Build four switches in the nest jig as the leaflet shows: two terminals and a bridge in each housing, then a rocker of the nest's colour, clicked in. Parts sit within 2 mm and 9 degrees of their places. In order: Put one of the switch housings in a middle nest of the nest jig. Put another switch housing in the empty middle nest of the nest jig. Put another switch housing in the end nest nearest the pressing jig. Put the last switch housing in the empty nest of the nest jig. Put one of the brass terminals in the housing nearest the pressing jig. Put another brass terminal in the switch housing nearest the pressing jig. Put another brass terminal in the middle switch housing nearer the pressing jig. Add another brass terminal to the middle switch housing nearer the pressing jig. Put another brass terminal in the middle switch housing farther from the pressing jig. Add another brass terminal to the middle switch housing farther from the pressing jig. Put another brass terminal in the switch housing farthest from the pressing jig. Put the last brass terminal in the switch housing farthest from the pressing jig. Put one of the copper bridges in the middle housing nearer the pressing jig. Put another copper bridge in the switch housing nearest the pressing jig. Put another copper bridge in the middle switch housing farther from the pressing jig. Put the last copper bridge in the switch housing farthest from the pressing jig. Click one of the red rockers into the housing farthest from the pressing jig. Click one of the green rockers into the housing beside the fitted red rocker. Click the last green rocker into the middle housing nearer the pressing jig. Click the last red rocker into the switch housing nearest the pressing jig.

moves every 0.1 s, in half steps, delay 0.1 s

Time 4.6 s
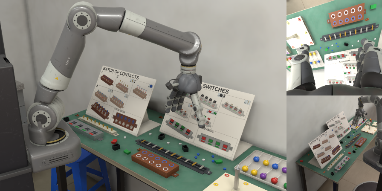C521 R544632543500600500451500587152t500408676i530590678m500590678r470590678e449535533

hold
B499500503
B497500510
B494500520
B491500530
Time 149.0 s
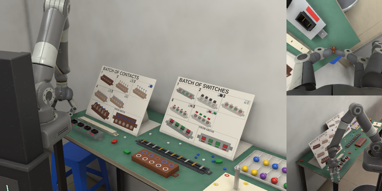C521 R391683660496600500400496495006t500483658i530616664m500512661r470617664e410531605

R554474446500432498500r500503498
R552492446500438500500
R546504454500450500500r500500499
R537508460500464498500
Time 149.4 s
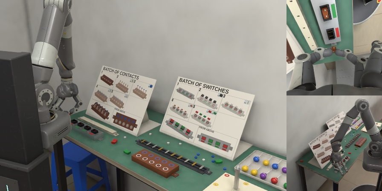C521 R402675648497600499417497444006t500483658i530616664m500512661r470618662e415526592

R523510473500478498500r500498501
R514512487500488500500
R505510495
hold
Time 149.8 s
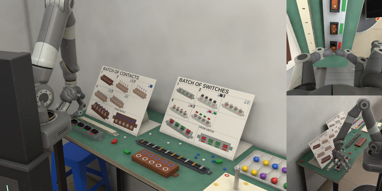C521 R408677642498600498429498429006t500483658i530615665m500512661r470617663e418525589

R500500500
hold
hold
hold
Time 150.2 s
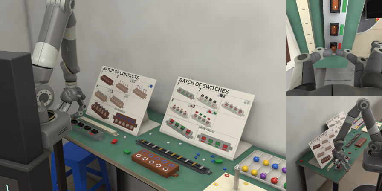C521 R409678641498600498430497429006t500483658i530615665m500512661r470616663e418526589

R500506500
R500512500
R500512500
R500508500
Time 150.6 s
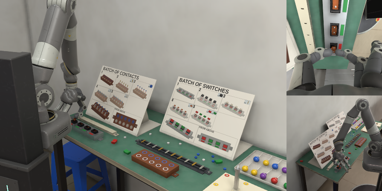C521 R409679641498600498430497429006t500483658i530615665m500512661r470616663e419526591

R500506500
R500504500
hold
hold
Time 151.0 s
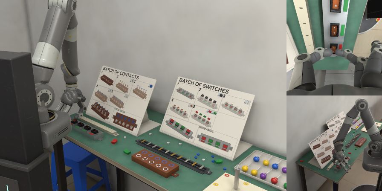C521 R409681641498600498430497429006t500483658i530615665m500512661r470616663e420527592

Rm500498499r500499501
R500496500t500501500m500499500r500500501
R500490500t500499500m500501500r500500499
R500480502t500497500m500502500
R501464516500500498500t500496500m500504500r500502498
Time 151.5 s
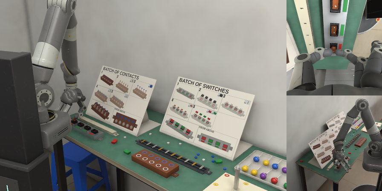C521 R409679641498600498430497429006t500483658i530615665m500513661r470616664e419526591

R503452534t500493500i500504497m500509500r500507494
R504448560497502496500t500495500i500506495r500509493
R509448584497502495500i500507494r500506495
R509452602496502493500i500505495r500505496
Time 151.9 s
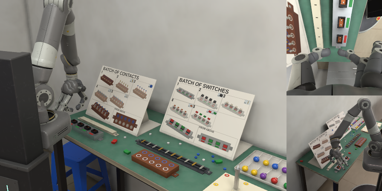C521 R410668652500600497429498429020t500477658i530619661m500521661r470618663e417525588

R511456612496502493500i500504497r500505495
R512460616496502493500
R515462615496504493500r500503497
R521462612496508493500r500503497
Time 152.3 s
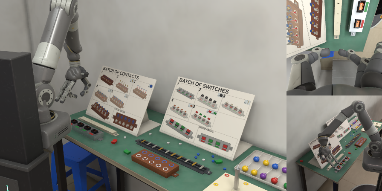C521 R412659673505600494428500430022t500476658i530625657m500522661r470621661e419530599

R528464609497510495500m500500499r500503497
R544470603497518496500r500503497
R558474596498524498500r500503497
R567480586498526498500r500503497
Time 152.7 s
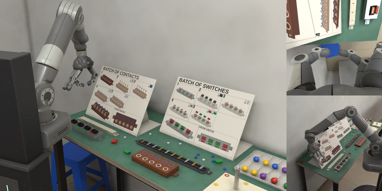C521 R420651700507599489421499439022t500476658i530624657m500522660r470619662e421541615

R571484579500528500500r500503497
R572494571500528502500r500503497
R570504563501526504500r500504497
R569520559503524504500
